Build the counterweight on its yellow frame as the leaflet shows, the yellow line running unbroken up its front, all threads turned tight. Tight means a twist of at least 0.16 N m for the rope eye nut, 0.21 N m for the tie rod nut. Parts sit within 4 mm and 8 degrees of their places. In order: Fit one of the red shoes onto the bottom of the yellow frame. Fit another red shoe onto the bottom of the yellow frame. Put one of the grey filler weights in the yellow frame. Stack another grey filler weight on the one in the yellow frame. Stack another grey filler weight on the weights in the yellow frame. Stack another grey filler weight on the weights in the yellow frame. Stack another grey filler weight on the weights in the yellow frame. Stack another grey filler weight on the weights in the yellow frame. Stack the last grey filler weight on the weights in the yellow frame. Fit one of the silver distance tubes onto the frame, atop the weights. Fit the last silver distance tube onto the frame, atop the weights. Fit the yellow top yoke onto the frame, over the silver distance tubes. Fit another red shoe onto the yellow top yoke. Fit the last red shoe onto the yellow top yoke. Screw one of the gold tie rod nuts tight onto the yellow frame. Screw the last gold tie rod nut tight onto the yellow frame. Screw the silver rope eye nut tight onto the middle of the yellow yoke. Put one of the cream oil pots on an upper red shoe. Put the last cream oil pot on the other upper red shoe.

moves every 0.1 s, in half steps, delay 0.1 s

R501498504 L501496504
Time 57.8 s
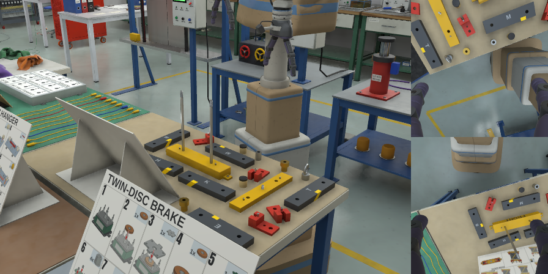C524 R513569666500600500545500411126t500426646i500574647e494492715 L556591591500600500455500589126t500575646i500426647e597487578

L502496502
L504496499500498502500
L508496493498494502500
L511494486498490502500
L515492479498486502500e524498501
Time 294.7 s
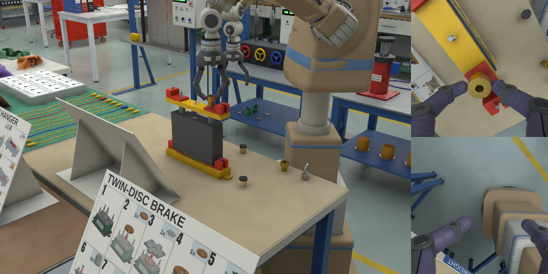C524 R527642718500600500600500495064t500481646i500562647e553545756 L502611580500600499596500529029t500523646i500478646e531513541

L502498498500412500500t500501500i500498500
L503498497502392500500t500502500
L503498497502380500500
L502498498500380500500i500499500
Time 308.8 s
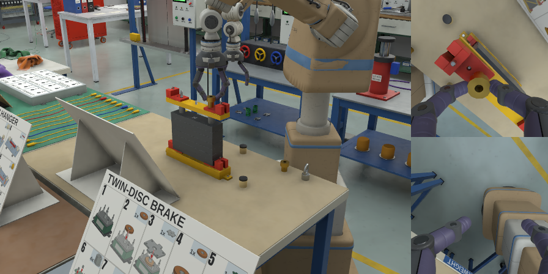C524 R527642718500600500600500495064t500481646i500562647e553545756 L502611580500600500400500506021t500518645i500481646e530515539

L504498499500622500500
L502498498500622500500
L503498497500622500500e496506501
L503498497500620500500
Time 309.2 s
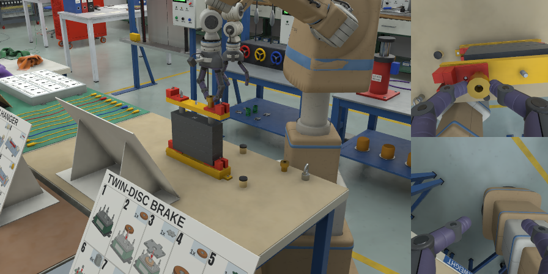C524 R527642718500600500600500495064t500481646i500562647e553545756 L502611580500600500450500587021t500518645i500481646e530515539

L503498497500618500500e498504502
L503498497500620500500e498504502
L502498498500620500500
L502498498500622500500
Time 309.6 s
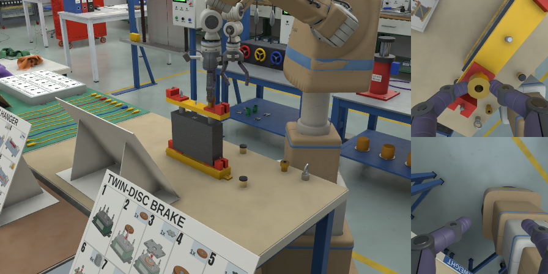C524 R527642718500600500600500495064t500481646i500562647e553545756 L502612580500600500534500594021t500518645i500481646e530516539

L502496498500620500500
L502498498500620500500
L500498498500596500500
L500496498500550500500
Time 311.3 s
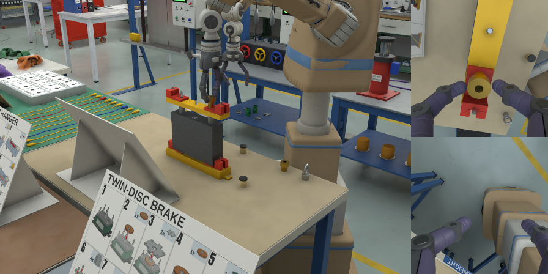C524 R527642718500600500600500495064t500481646i500562647e553545756 L502611580500600500531500595032t500525646i500476646e530516538

L502498498500384502500i500499500
L504498499500382500500e494512499
L504498499500382500500
L502498498500384500500
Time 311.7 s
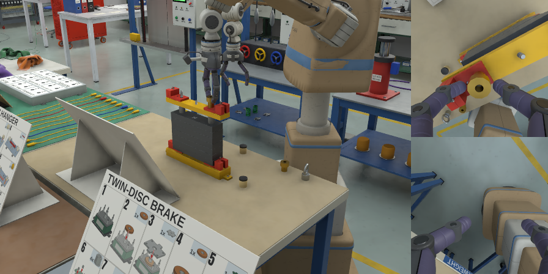C524 R527642718500600500600500495064t500481646i500562647e553545756 L502611580500600500450500586033t500525646i500475646e529519537

L502498498500382500500
L502498498500382500500
L502498498500382500500
L502498498500384500500e496508501
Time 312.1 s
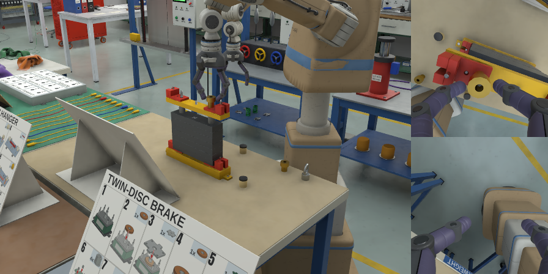C524 R527642718500600500600500495064t500481646i500562647e553545756 L502611580500600500402500518034t500525646i500475646e527523535

L502498498500382500500e501494506
L502498498500384500500
L504498499500382500500e496506501
L502498498500382500500e499498504
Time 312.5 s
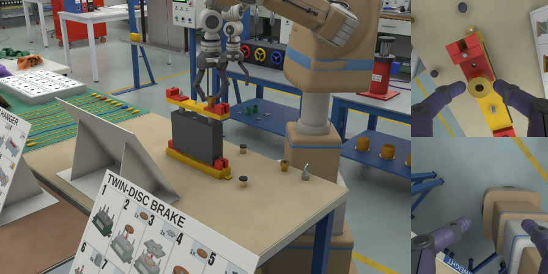C524 R527642718500600500600500495064t500481646i500562647e553545756 L502611580500600500422500437034t500525646i500475646e527523535

L503498497500384500500
L503498497500382500500e498506502
L502498498500392500500e501496506
L502498498500430500500
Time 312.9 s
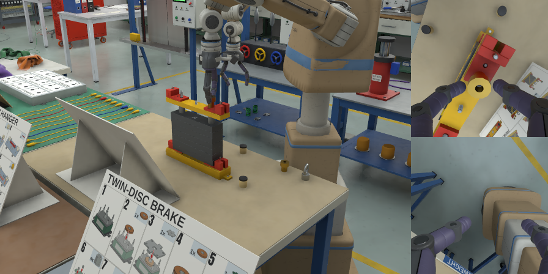C524 R527642718500600500600500495064t500481646i500562647e553545756 L502611580500600500494500400034t500525646i500475646e527523536

hold
hold
hold
hold
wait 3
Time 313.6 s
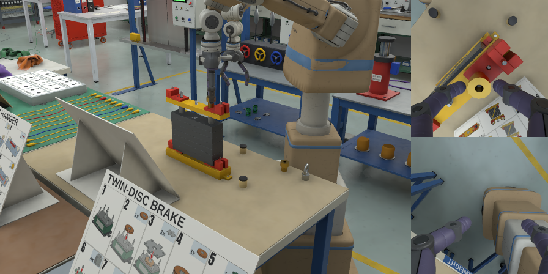C524 R527642718500600500600500495064t500481646i500562647e553545756 L502611580500600500506500400034t500525646i500475646e528522536

L502500498500498500500t500496500i500504500
hold
L502498498500498500500t500496500
Lt500501500i500504500
Lt500495498i500508498
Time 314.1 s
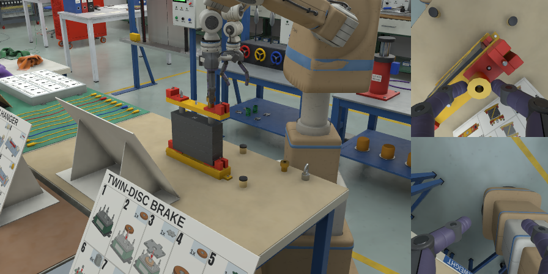C524 R527642718500600500600500495064t500481646i500562647e553545756 L502612580501600500507500400028t500522646i500478646e527523536

L502498498500504502500t500483494i500524491
L502498498500530502500t500473488i500537481
L504496499500560500500t500472486i500539477e503488507
L502496498500590500500t500471486i500540477
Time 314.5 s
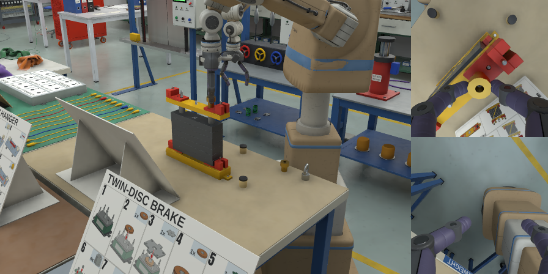C524 R527642718500600500600500495064t500481646i500562647e553545756 L502612580500600499493499400022t500520645i500481646e528522536

L502496498500608500500t500476490i500533483
L502496498500618500500t500483493i500525489e506484510
L502496498500620500500t500480492i500529486
L502496498500618500500t500477490i500533483
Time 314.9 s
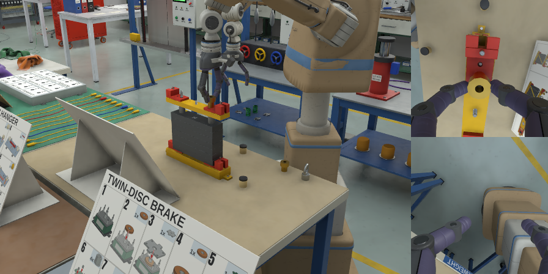C524 R527642718500600500600500495064t500481646i500562647e553545756 L502612580500600500425500434022t500520645i500481646e529518538

L502496498500622500500t500474488i500537480
L502496498500622500500t500471486i500540477e505484513
L502496498500618500500e500494508
L502496498500618500500t500472486
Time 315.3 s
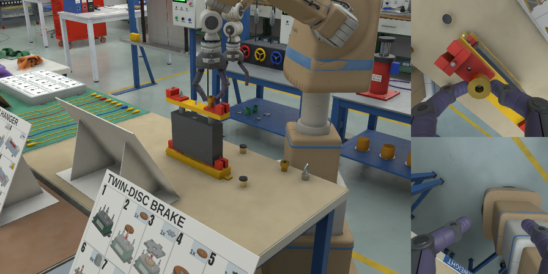C524 R527642718500600500600500495064t500481646i500562647e553545756 L502612580500600500401500516022t500519645i500481646e530516539

L502496498500618500500
L504496499500618500500t500474488i500537480e498504502
L502496498500620500500t500480492i500530486
L502498498500620500500t500486495i500522491e498504500
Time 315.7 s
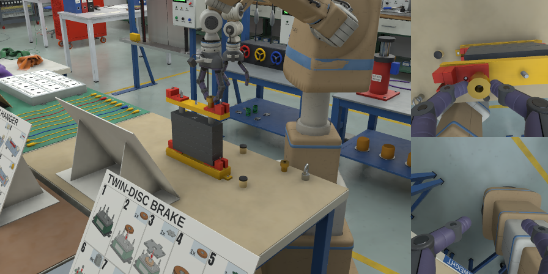C524 R527642718500600500600500495064t500481646i500562647e553545756 L502612580500600500447501585022t500519645i500481646e530516539

L502496498500622500500t500483493i500526488
L502498498500622500500t500479491i500531485
L500498498502612500500t500477489i500534482e496508499
L502498498500570500500t500478490i500532484
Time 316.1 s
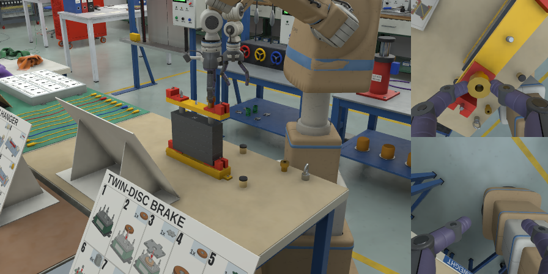C524 R527642718500600500600500495064t500481646i500562647e553545756 L502612580500600499531501595022t500519645i500481646e530516539

L502498498500530500500t500477490i500533483
Lt500475488i500537480
Lt500472486i500540477
Lt500478490i500532484
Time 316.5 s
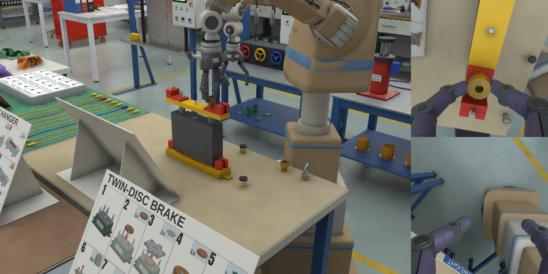C524 R527642718500600500600500495064t500481646i500562647e553545756 L502612580500600499550500586022t500519645i500481646e530516539

Lt500492497i500512496
Lt500501500i500499500
Lt500503500i500497500
Lt500505500i500495500
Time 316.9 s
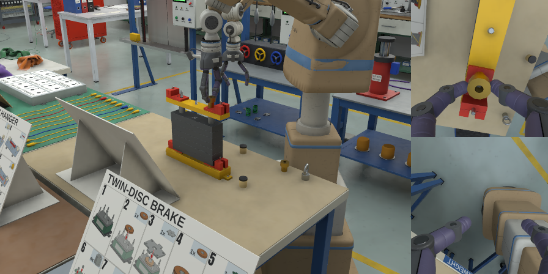C524 R527642718500600500600500495064t500481646i500562647e553545756 L502612580500600499550500586026t500521646i500478646e530516539

Lt500510500i500491500
hold
hold
hold
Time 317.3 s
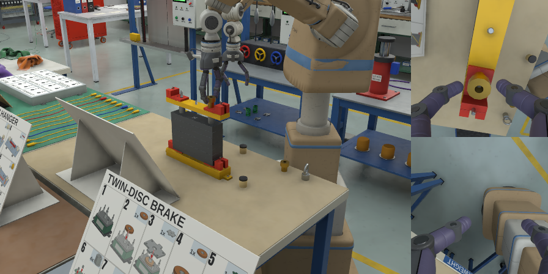C524 R527642718500600500600500495064t500481646i500562647e553545756 L502612580500600499551500586044t500531646i500470646e530516539

hold
L502494498
L502472498
L503450497500496500500
L508436491500476500500
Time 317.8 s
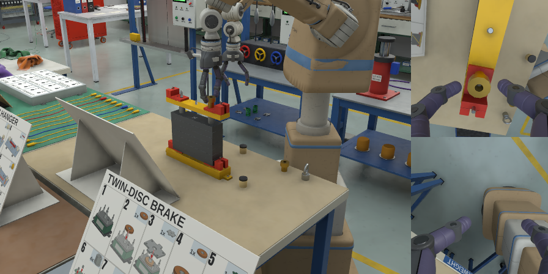C524 R527642718500600500600500495064t500481646i500562647e553545756 L502608580500600499551500586045t500531646i500469646e532514539

L515434487500456500500
L524452473500440500500
L531476462500430500500
L532496458500426500500
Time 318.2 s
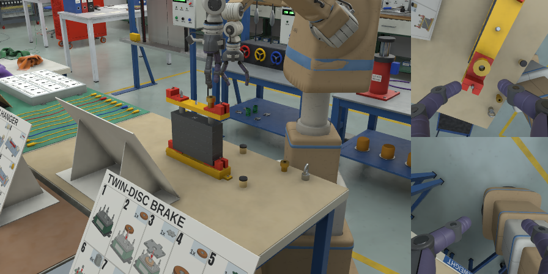C524 R527642718500600500600500495064t500481646i500562647e553545756 L505597576499600500518500598045t500531646i500469646e537510532

L532510458498426498500
L531518462500426498500
L528520465500426500500
L525520469500426500500e506516471
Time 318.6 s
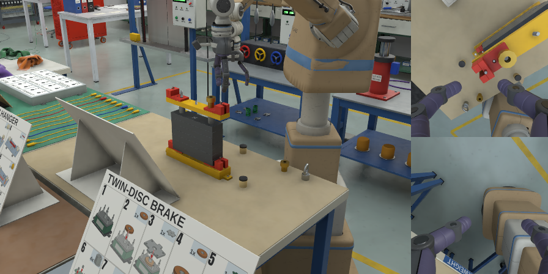C524 R527642718500600500600500495064t500481646i500562647e553545756 L511600568500600500465500594045t500531646i500469646e540514523

L525522471498426500500e505514475
L523522470500426500500e505520477
L522522472500426500500e505522475
L522522472500424500500e507520477
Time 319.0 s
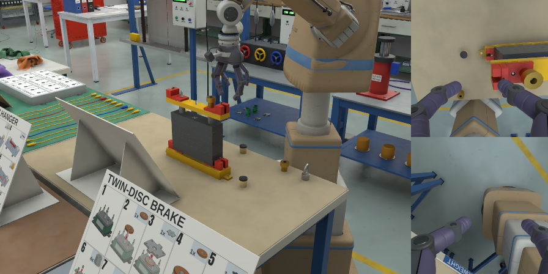C524 R527642718500600500600500495064t500481646i500562647e553545756 L515605562500600500422500563045t500531646i500469646e541518517

L522524474500424500500e507520479
L522522476500428500500e507518479
L520522476500426500500
L520522476500426500500
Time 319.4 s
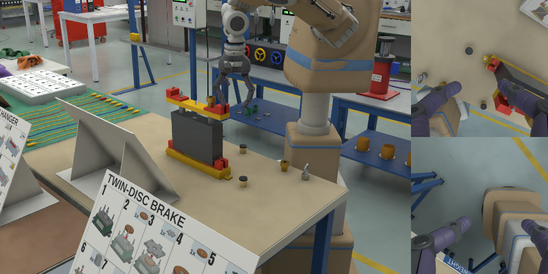C524 R527642718500600500600500495064t500481646i500562647e553545756 L520610556500600500401500512045t500531646i500469646e544522511

L519524478500426500500
L519524478500426500500
L519524478500428500500
L519524478498426500500e507516485
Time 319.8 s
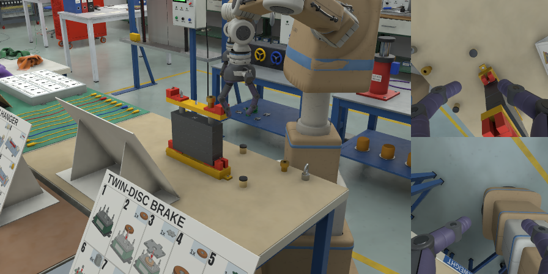C524 R527642718500600500600500495064t500481646i500562647e553545756 L523616552500600500409500459045t500531646i500469646e546527506

L519524479498426500500e507512485
L519524479500426500500e510518484
L519524479500426500500
L519526479500426500500
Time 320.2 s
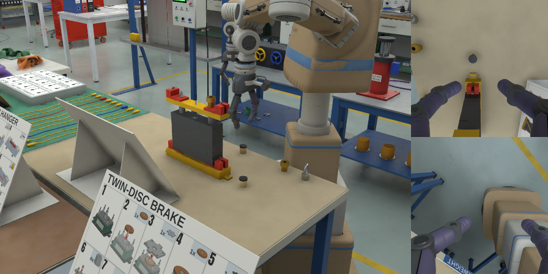C524 R527642718500600500600500495064t500481646i500562647e553545756 L527621547500600500443500418045t500531646i500469646e548531503

L519526479500428500500
L519526479500426500500
L521528480498426500500e509520486
L519528479498426500500e508518490
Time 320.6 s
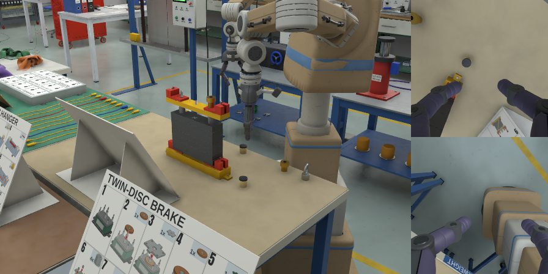C524 R527642718500600500600500495064t500481646i500562647e553545756 L530628543501600500493500400045t500531646i500469646e551536499

L519528479500426502500e516520485
L519530479500426502500e516526485
L521532480500428500500e518536481
L519534479500426500500e517540485
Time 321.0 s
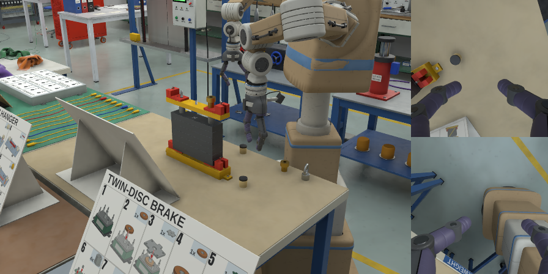C524 R527642718500600500600500495064t500481646i500562647e552545756 L534634538501600500546499411045t500531646i500469646e554542495

L518536481498426500500
L518540481498426502500
L520544482500426502500e519538488
L520550482500426500500e521542486
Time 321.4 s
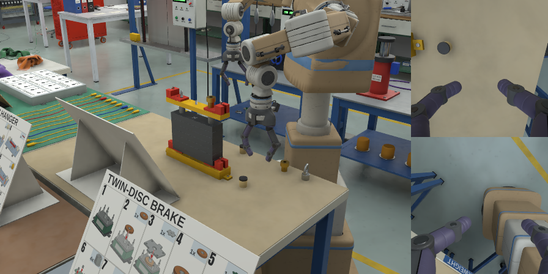C524 R527642718500600500600500495064t500481646i500562647e553545756 L537643534501600499585499447045t500531646i500469646e558549492

Re497502497 L518554483500428500500e516542491
L513554488500444502500e509536498
L508548493500464502500e500526502
L505528497500484502500e497516503
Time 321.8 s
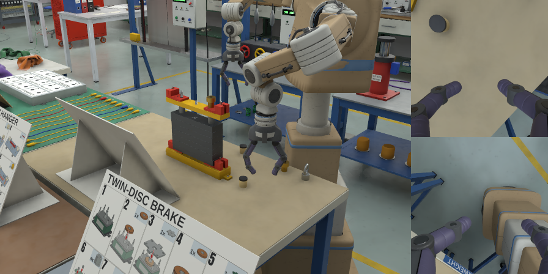C524 R527642718500600500600500495064t500481646i500562647e553545756 L540655531501600500600499491045t500531646i500469646e560557491

L504506501
L504498501500500500500
hold
hold
